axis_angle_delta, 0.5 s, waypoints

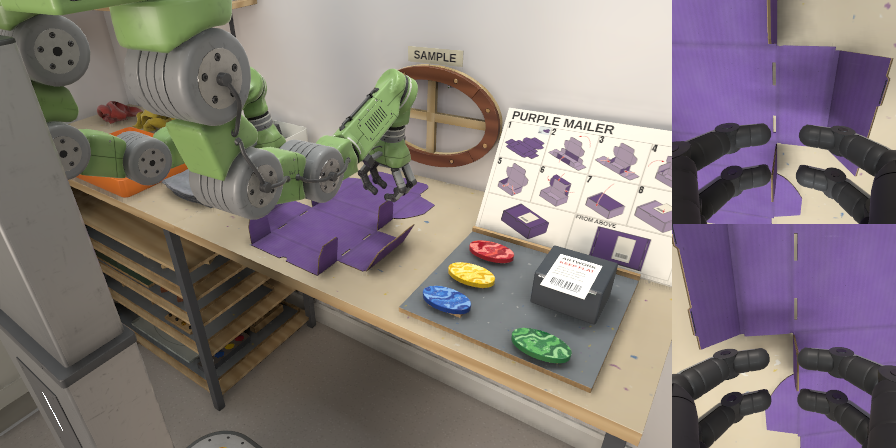R 593 -132 113, 0 12 -99, 2 99 12, 20, tips 19 -18 131, 18 18 130, -18 18 130, -18 -18 130. L 520 145 113, 12 -13 -98, 3 99 -13, 20, tips 18 18 131, 18 -18 131, -18 -18 131, -18 18 131. Base. Camera -288 -741 682, 65 56 -51, 63 -78 -7

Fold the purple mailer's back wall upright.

right position: 2.5 2.8 -0.5; rotation: -1.00 0.03 0.00 7.0; gripper: 2.0; thumb: 0.0 0.0 0.0; index: 0.0 0.0 0.0; middle: 0.0 0.0 0.0; ring: 0.0 0.0 0.0
left position: -0.1 -2.8 -0.4; rotation: 0.93 -0.37 0.05 6.8; gripper: 2.0; thumb: 0.0 0.0 0.1; index: 0.0 0.0 0.0; middle: 0.0 0.0 0.0; ring: 0.0 0.0 0.0
base: 0.0 0.0 0.0
